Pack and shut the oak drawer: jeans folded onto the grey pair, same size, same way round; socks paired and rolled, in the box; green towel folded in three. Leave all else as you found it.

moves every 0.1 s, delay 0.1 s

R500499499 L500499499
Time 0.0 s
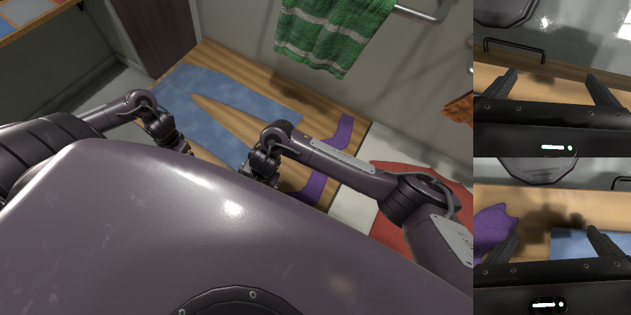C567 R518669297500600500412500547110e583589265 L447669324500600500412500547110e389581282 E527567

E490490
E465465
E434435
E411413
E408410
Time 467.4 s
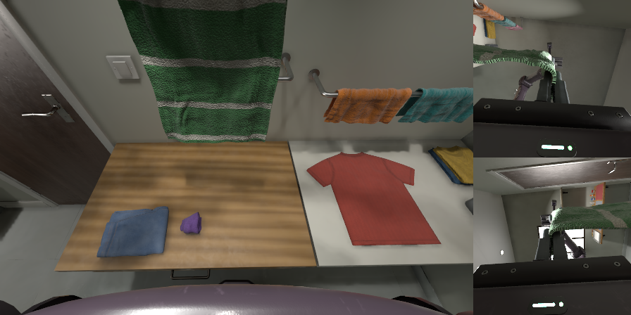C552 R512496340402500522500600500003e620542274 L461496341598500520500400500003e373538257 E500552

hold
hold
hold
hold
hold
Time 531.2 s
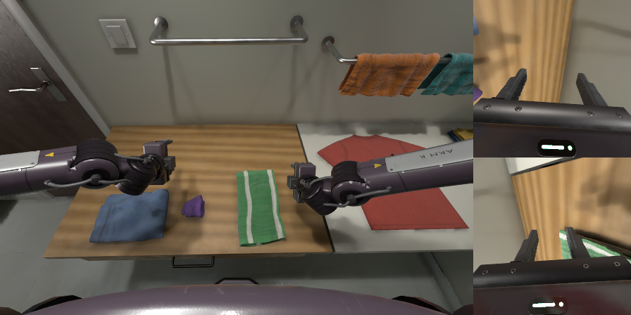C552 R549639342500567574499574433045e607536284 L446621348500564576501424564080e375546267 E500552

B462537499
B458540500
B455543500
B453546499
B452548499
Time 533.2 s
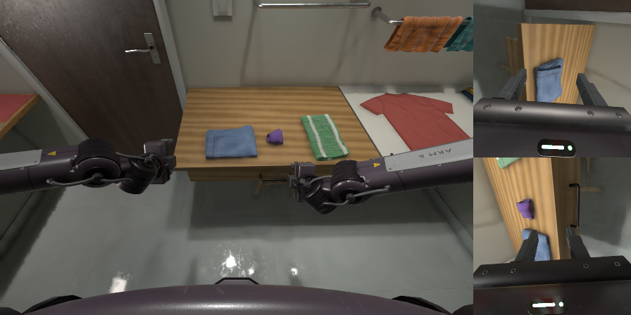C552 R550639343501567574499574433045e609536287 L447621349500564577501423564080e378546271 E500552

hold
R501510500501500500500e502511500
R499519499502499500500e503522501
R498522498502499500500e502526502
R499522498502499500500e499525503
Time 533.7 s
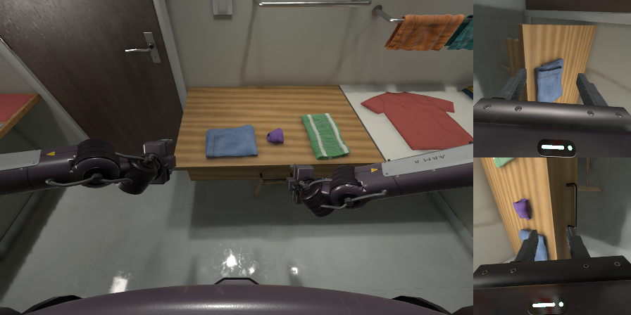C552 R549644343500566575500575434045e610544287 L447621348500564576501424564080e377545270 E500552

R500522499502499500500e496522504
R499522500502499500500e494521504
R498521501502499501500e494521505
R499521500502499501500e493520505
R499521499502499500500e491520506
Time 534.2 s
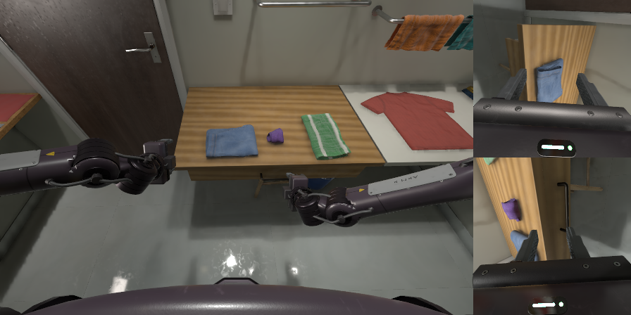C552 R548658343499563577500578437045e607555290 L447621348500564576501424564080e377546270 E500552

R499520500502499500500e491521505
R499520503502499500500e493522502
R499520505502500500500e494522500
R499520508502500500500e494525498
R498519511502500500500e495524496
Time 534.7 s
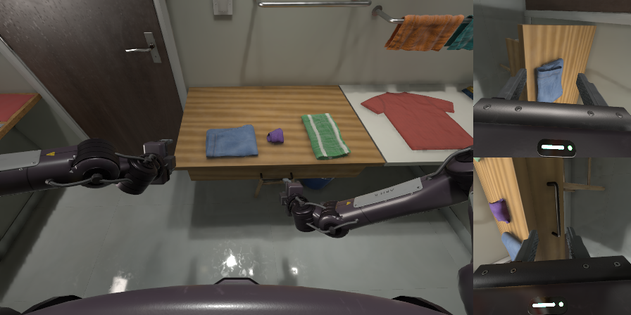C552 R548668345498561580501580439045e603567291 L447621348500564576501424564080e377545270 E500552

R499518514502500500500e495524495
R499518516e494522496
R499518518502500501500e492521496
R499517518e491520497
R500510510501500500500e495513497
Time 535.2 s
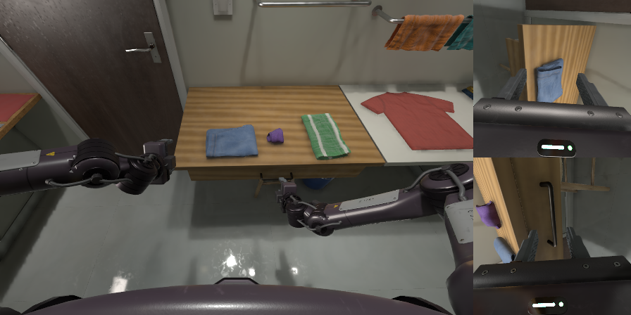C552 R547679355498558582501582442045e600579288 L447621348500564576501424564080e377546270 E500552

hold
hold
hold
R500505508500500500496e496507499
R500511516500500500491e493514497
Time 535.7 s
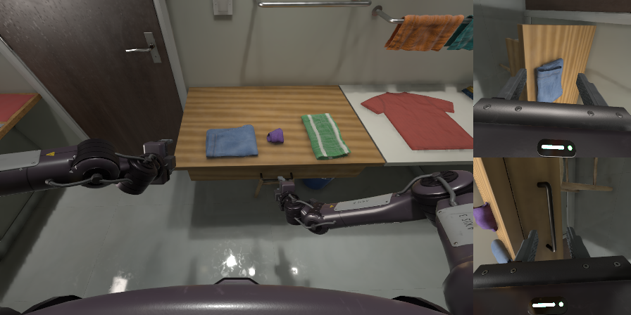C552 R547681357498557582501582443045e599581288 L447621348500564577501423564080e377546270 E500552

R500512517e491514498
R500510515500500500493
R499509513
R500508511500500500495
R500507510
